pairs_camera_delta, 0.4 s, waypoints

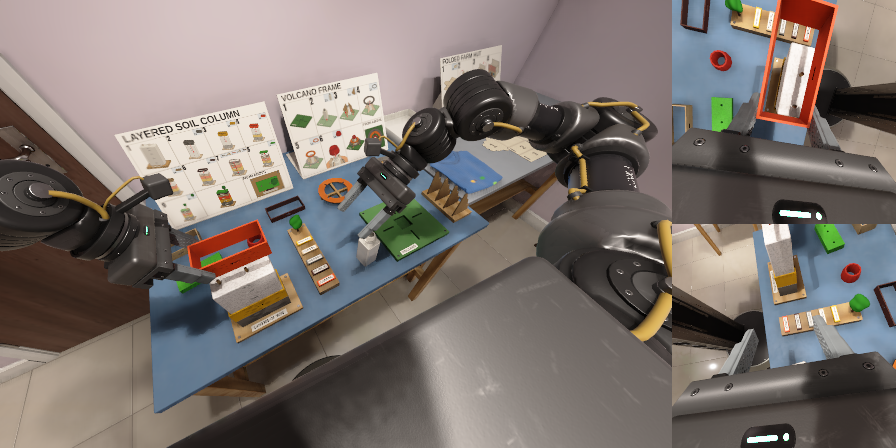R 38 -11 475, -62 70 35, -48 -69 54, 74. L -234 65 392, 37 39 84, 48 69 -54, 58. Base. Head -25 52. Camera 595, 0 -62 -79

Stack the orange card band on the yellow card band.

R: position x=+0 y=+0 z=+1 rotation rx=+0.0 ry=+0.1 rz=+0.0 | L: position x=+6 y=+21 z=-8 rotation rx=-0.1 ry=-0.2 rz=-0.4 grip=-3 | base forward=+0 left=+0 turn_left=+0.0
